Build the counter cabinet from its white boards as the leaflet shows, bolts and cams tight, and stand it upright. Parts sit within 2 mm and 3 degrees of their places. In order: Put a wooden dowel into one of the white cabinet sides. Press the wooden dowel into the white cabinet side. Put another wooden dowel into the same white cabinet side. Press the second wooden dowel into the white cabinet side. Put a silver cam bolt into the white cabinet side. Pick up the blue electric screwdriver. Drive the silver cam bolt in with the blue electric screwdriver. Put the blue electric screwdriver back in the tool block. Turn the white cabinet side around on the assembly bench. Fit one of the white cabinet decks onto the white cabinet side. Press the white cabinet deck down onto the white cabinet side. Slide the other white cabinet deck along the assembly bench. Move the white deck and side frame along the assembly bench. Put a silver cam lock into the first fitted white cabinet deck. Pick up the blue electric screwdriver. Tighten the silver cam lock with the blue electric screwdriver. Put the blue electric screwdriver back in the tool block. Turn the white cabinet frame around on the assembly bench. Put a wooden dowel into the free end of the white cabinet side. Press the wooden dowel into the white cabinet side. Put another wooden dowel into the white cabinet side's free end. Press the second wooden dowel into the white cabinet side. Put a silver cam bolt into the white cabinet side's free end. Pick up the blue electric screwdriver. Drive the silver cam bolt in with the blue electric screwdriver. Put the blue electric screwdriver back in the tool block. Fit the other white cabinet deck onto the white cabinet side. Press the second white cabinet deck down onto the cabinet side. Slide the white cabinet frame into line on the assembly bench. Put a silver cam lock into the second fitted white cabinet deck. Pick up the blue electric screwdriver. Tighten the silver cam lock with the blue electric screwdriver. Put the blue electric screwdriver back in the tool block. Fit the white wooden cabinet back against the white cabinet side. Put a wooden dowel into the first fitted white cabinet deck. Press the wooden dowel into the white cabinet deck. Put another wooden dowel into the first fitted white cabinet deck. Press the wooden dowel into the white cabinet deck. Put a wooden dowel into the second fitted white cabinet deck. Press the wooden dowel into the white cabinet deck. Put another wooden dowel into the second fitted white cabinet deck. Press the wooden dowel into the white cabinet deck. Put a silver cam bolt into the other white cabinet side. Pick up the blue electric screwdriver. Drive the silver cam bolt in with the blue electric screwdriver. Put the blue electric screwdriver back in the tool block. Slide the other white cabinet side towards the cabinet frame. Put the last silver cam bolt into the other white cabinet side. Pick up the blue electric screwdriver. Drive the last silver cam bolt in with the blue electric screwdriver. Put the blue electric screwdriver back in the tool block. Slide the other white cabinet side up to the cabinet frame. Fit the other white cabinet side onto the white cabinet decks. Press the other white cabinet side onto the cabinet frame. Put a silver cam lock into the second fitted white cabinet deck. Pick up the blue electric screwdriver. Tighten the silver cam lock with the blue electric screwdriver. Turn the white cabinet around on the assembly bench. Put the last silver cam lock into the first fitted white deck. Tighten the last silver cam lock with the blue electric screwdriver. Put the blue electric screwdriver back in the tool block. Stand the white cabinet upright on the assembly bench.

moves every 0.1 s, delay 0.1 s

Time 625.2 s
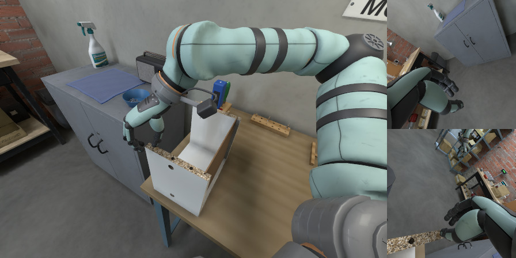C543 R481560309501600500403501475018t515523606i520554605m506553605e575517329 L320579219500600499519499402016t512475605i520446605m505446605e389519172 E470535

R502477498t500498500
R503483497t497503499
Rt497504498
hold
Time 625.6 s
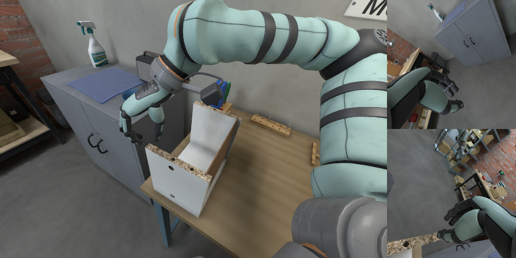C543 R481553308500600500403500475018t514523605i520554605m506553605e575515328 L320579219500600499519499402016t512475605i520446605m505446605e389518172 E470535

Rt499502499
hold
hold
R502498499 L502500499
